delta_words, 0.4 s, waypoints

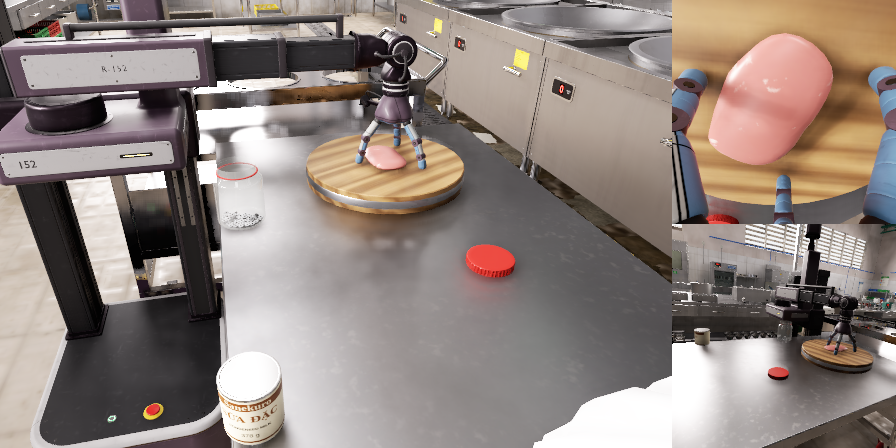R 134 471 1133, 0 100 0, 96 0 26, 142, tips 0 -81 146, 75 43 144, -79 45 142. Camera 529, 0 51 86, 100 0 0

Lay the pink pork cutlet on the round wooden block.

R right 0 tipaway 0 close 2t500504500i493496502m511494505
